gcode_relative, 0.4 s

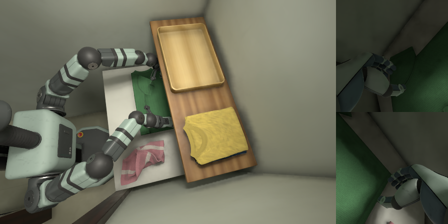R 615 54 72, 0 -1 -100, 100 6 0, 37, tips 13 14 104, 17 64 105, 3 64 105, -10 64 102. L 657 357 70, -1 0 -100, -100 -6 1, 37, tips 13 -14 105, 18 -64 105, 3 -64 105, -11 -64 102. Base. Camera 505 -162 965, 14 30 -94, 98 -14 10

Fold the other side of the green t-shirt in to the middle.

T1 G91 G1 X0.2 Y0.3 Z0.5
T2 G91 G1 X-0.3 Y-0.3 Z0.4
M100 (base) 34.1 3.4 0.0
